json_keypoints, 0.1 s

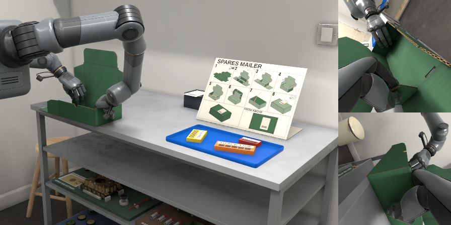R 510 -84 830, 59 25 -77, -12 97 22, 6, tips 15 34 124, 24 56 124, 6 58 124, -14 59 121. L 528 150 854, 39 0 -92, -5 100 -2, 0, tips 16 -36 122, 24 -49 123, 6 -51 125, -13 -52 122. Base. Camera -570 -1277 1307, 75 60 -28, 63 -78 2
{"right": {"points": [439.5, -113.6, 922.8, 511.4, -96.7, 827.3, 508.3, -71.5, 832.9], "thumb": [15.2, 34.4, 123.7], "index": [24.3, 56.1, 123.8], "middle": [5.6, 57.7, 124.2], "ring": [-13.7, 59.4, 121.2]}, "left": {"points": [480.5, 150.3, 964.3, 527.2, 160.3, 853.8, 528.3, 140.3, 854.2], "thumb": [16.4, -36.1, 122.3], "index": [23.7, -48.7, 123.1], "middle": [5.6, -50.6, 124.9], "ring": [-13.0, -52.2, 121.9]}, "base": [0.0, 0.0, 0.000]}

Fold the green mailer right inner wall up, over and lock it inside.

{"right": {"points": [439.4, -114.7, 920.2, 511.8, -94.7, 826.0, 509.3, -75.3, 830.3], "thumb": [16.2, 44.5, 120.7], "index": [23.8, 50.1, 121.7], "middle": [5.6, 54.3, 122.8], "ring": [-13.7, 57.4, 120.6]}, "left": {"points": [479.8, 150.9, 962.5, 526.6, 161.1, 852.0, 527.7, 141.2, 852.4], "thumb": [20.8, -64.6, 108.7], "index": [22.7, -33.4, 114.9], "middle": [5.6, -38.5, 117.9], "ring": [-12.0, -45.4, 118.9]}, "base": [-0.1, 0.0, 0.000]}
